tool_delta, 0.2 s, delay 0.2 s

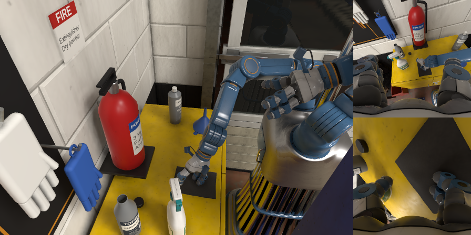R 40 817 564, -41 87 -27, 73 49 48, 71, tips 0 -47 116, 14 46 118, -16 47 118. L 236 365 506, -86 50 14, 25 15 96, 115, tips 0 72 116, 15 -71 117, -15 -71 117. Camera 861, -1 66 76, 100 1 0

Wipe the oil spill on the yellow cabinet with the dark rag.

R469502505501500500503t500500500i501503500m501502500 L500499501
